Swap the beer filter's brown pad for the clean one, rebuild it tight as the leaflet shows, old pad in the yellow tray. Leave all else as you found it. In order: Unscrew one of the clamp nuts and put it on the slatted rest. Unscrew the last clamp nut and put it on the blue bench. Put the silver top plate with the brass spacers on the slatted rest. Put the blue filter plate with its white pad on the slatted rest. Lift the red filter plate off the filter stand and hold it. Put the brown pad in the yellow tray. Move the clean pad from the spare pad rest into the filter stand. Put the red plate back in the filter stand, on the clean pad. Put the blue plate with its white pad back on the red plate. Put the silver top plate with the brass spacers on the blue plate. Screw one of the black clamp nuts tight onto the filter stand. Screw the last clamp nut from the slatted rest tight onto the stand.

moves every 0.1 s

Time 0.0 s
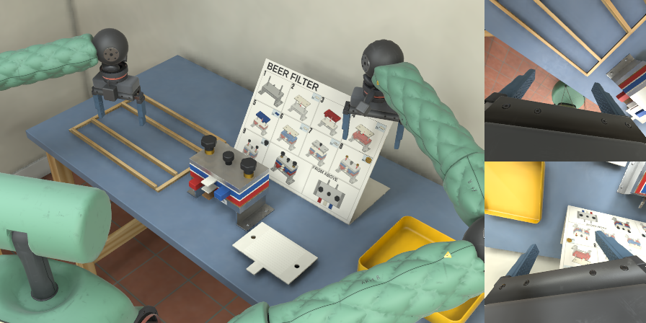C539 R573724540500600500405500533110e599686417 L417739589500600500595500467110e297701552

R499498499500500500460 L499499499500500500460
R494499497500503500460 L504498498500502500460
R486500494500507500460 L511497495500506500460
R476502491500512500460 L522496491500512500460
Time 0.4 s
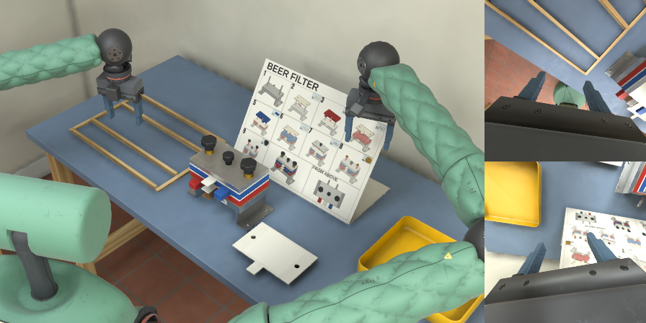C539 R569724539500600500408500539071e599687417 L421739588500600500592500462063e299700553

R467503487500516500472 L532494488500516500478
R464504485500518500500e497494503 L537494487500518500500e535496515
R462504485500520500500 L538494486500520499500e537496514
R461504485500520500500 L537494486500520499500e537497513
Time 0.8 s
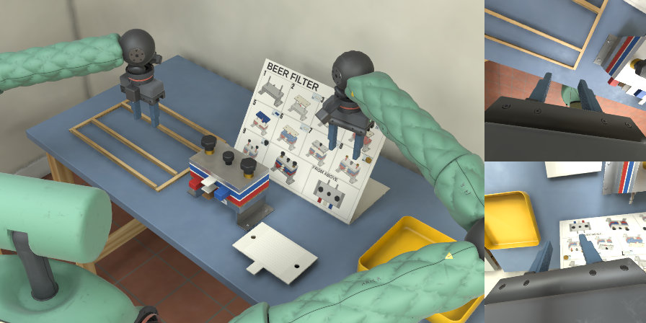C539 R554727533500600500422500563052e599684415 L436737583500600500578500438052e312698558

R460504484500520500500 L538494486500520500500e539499513
R462504485500519500500 L538494486500519500500e540499512
R462504485500519501500 L539494485500519500500e540499511
R461504485500520501500 L538494486500519499500e540500510
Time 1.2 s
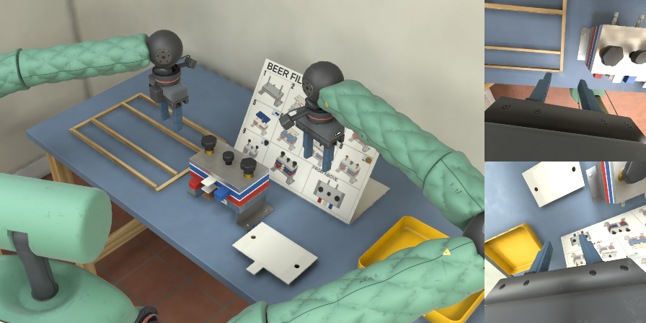C539 R538729527500600500443500582052e598681415 L453735577499600500558500418052e327696562

R462504485500520500500 L537494486500519499500e539502509
R465503486500517500500 L538494486500519499500e541501508
R473502489500513501500 L538493486501519500500e541499506
R483501493500508501500 L533494488501517500500
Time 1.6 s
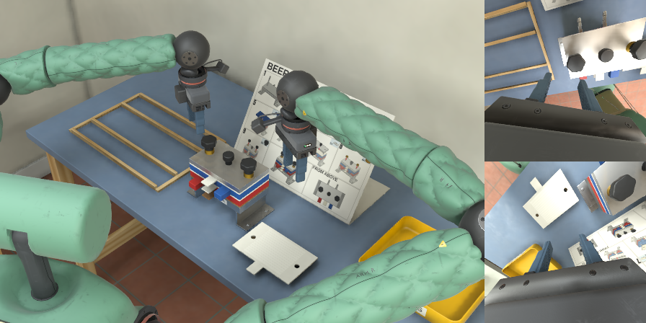C539 R526731522500600500464500593052e596677417 L470733571499600500532500405052e343695564

L524495491500513500500
R497498499500501500500 L513497494500508499500
L504498497
hold
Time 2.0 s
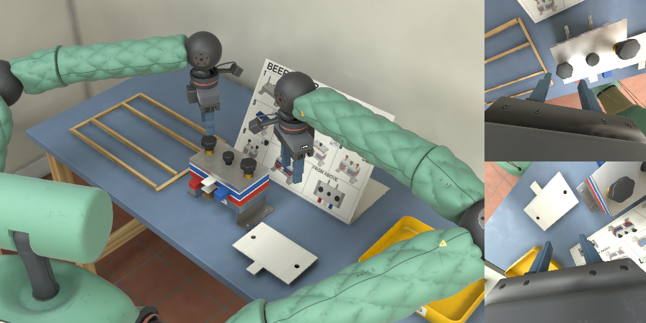C539 R525732522500600500465500594052e595677417 L475732569500600500523500403052e350695565

hold
hold
hold
hold
hold
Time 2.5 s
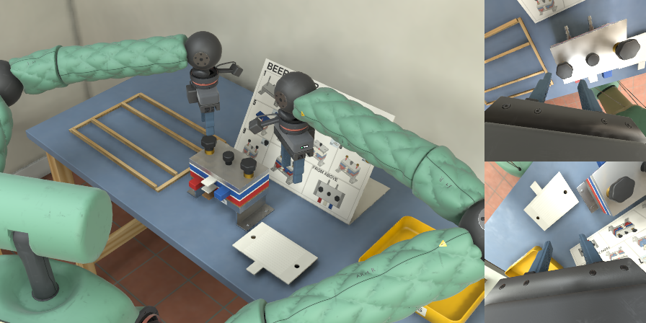C539 R525732522500600500465500594052e595677417 L475732569500600500523500403052e350695565

R497497499 L498498499
L498497499
hold
hold
hold
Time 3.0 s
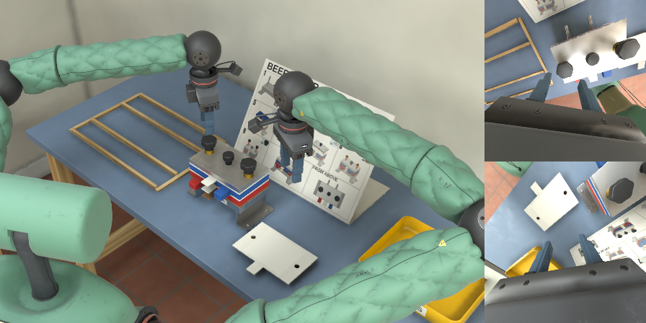C539 R524731522500600500465500594052e595677417 L475732569500600500523500403052e350695565

R499499500500522500500 L498499499500523500500
R499498500500544500500e495491503 L498499499500545500500e506513504
R498498499500554500500 L498499500500555500500
R498497499500555500500e493485501 L499497500500556500500e507514504
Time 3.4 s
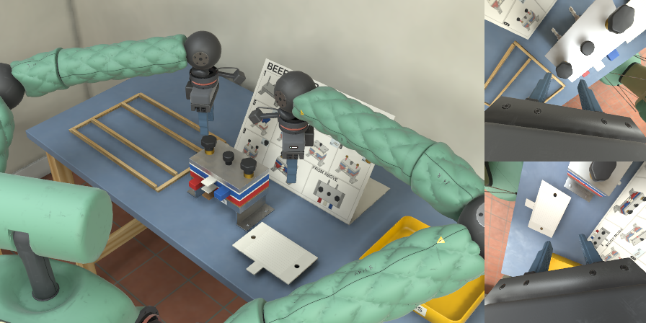C539 R525731522500600500505500600052e594674416 L475732569500600500482500402052e350698566

R499499499500555500500 L499499499500556500500
R499498499500555499500e492484502 L499499499500556500500e507515504
R499499499500555500500 L499500499500555500500
R498498499500554500500e490484501 L499498499501554500500e507513503
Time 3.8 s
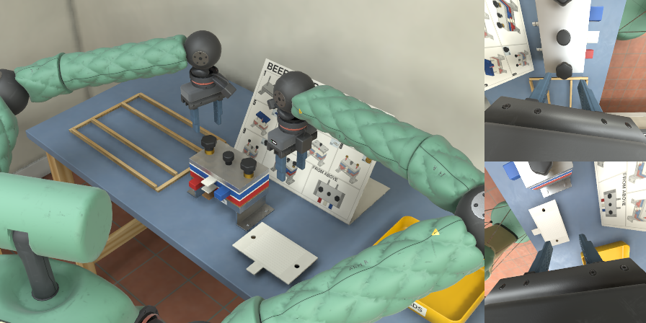C539 R525731522500600500576500565052e591667415 L475732569500600500415500447052e352704567

R499498499500554500500 L499499499501555500500
R498497499500554499500e489482502 L499500499500552500500e505511502
R499498499500555499500e488480503 L499510500500534500500e502504501
R498498500500553500500 L499519500e499498500
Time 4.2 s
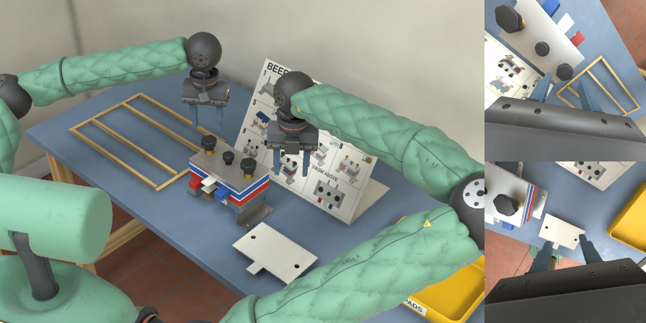C539 R524731522500600500598500480052e586659413 L475734569500600500403500522052e352706568

R499498500500554500500 L499525500e497502500
R499499499500555500500e485479502 L499525500500500500500
R499499499500553500500 L498518500
R499497500500549499500e493491506 L499509499
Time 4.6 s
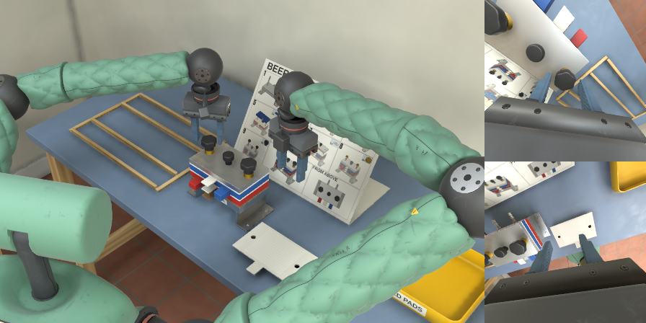C539 R525731522499600500555500416052e581650411 L475744570500600500403500524052e350707568

R498498499500533499500e501503508 L499504499
R499499499500514500500
hold
hold
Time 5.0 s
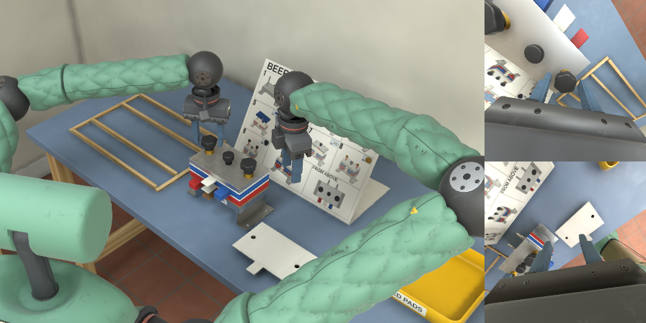C539 R525731522500600500528500404052e581651411 L475745570500600500403500524052e350708568

hold
hold
L498499499500500500476
hold
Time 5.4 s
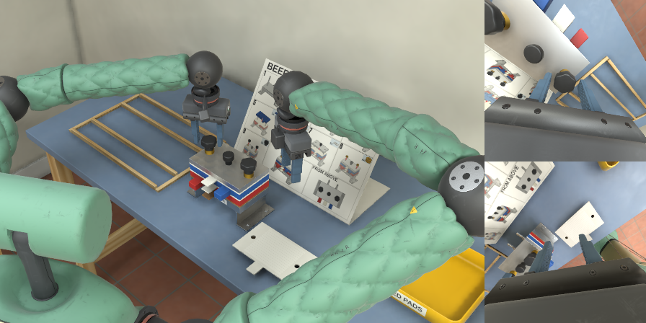C539 R524731522500600500528500404052e581651411 L475745570500600500403500524052e350708568

hold
hold
hold
hold
L498498500500492500500
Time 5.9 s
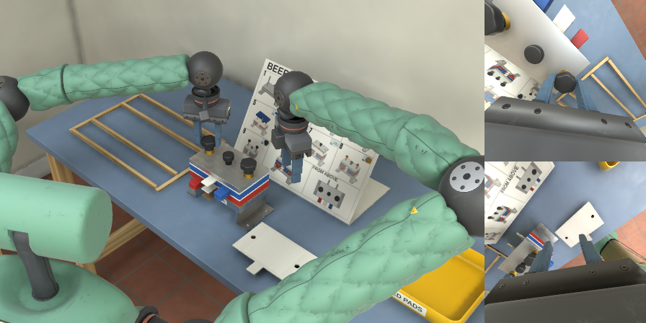C539 R525731522500600500528500404052e581651411 L475745569500600500403500524040e350708568

L498498500500471500500
L498498500500452500500e501495499
L498498500500444500500
L498498500500445500500
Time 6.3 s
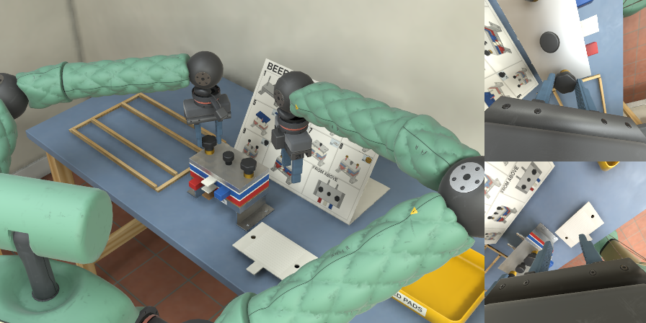C539 R525731522500600500528500404052e581651411 L475745569500600500406500467040e350706568

L497498500500444500500e503493499
L497498500500444500500
L497498500500444500500e501490498
L497498499500444500500
